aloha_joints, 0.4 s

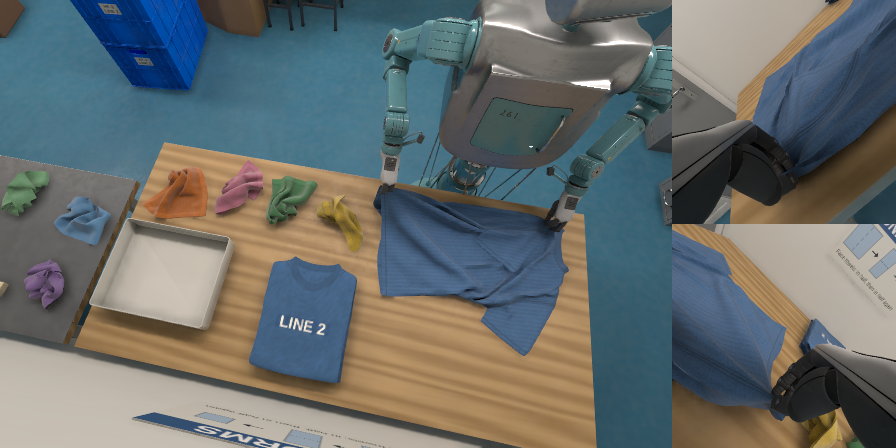R joints -45 21 12 139 16 -55 10, 231 -311 897, 0 0 -100, 100 0 0, 0, tips 14 42 124, 22 54 125, 4 54 124. L joints -40 39 -19 120 -21 -40 58, 201 269 796, 1 0 -100, -100 -1 -1, 3, tips 17 -41 121, 21 -57 124, 4 -61 124. Torso joints 421. Base. Camera 816 -358 1982, -36 -8 -93, -20 98 -1
[-0.699, 0.683, -0.337, 2.101, -0.363, -0.696, 1.009, 0.04, 0.017, -0.041, 0.121, 0.021, -0.057, 0.124, 0.004, -0.061, 0.124, -0.785, 0.370, 0.204, 2.421, 0.288, -0.958, 0.178, 0.00, 0.014, 0.042, 0.124, 0.022, 0.054, 0.125, 0.004, 0.054, 0.124, 0.421, 0.000, 0.000, 0.000]

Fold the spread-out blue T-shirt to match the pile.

[-0.694, 0.680, -0.342, 2.093, -0.360, -0.697, 1.006, 0.22, 0.016, -0.029, 0.124, 0.021, -0.065, 0.126, 0.004, -0.065, 0.125, -0.784, 0.370, 0.203, 2.422, 0.287, -0.961, 0.178, 0.00, 0.015, 0.046, 0.122, 0.021, 0.051, 0.123, 0.004, 0.054, 0.124, 0.421, 0.000, 0.000, 0.000]
